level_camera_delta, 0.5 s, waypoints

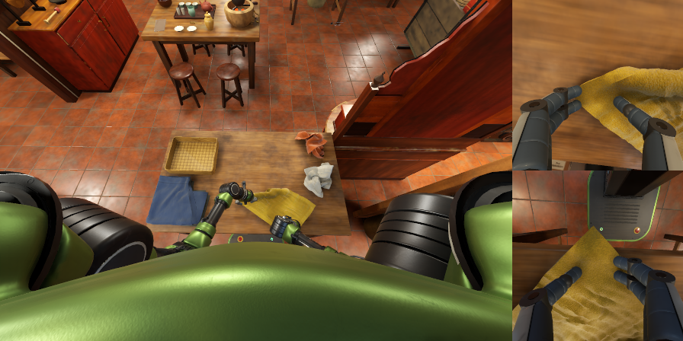R 170 993 90, -2 100 0, -99 -2 -13, 45, tips 0 -31 146, 12 31 147, -12 30 146. L -59 994 245, -2 100 0, 100 2 4, 45, tips 0 32 145, 12 -31 147, -12 -31 147. Base. Head 0 66. Camera 1813, 0 91 41, 100 0 0

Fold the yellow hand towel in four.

R498501502500500500483t500508500i500492500m500492500 L502502498500500500482t500492500i500510500m500508500 B500500500 E501500
